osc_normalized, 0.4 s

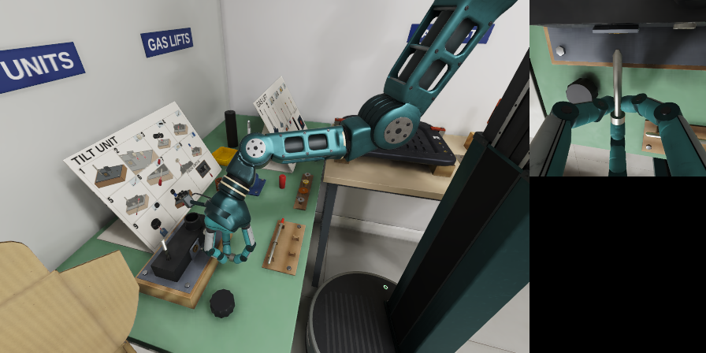R 498 187 76, 5 17 -98, -60 -78 -17, 13, tips 0 -11 151, 9 5 151, -19 11 151. Base. Camera 355 516 529, 14 -81 -57, -99 -16 -1

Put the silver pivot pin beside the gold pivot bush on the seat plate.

[0.063, -0.012, -0.008, 0.009, 0.058, 0.014, 1.00, 0.000, 0.000, 0.000, 0.000, 0.000, 0.000, 0.000, 0.000, 0.000, 0.000, 0.000, 0.000]
